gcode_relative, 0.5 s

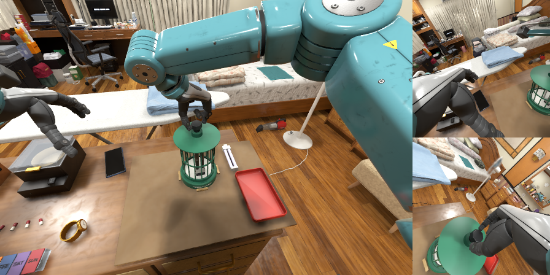R 527 -114 250, 0 0 -100, 33 -94 0, 22, tips 15 21 124, 15 73 125, 7 43 74. L 506 153 303, 2 -39 -92, -100 -5 0, 96, tips 15 25 116, 21 -118 116, 4 -119 118. Base. Head -17 42. Camera 153 -24 537, 71 -22 -67, -30 -95 0

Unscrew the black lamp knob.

T1 G91 G1 X-0.1 Y0.9 Z0.9 A-0.1 B-0.1 C-8.6 S21.4
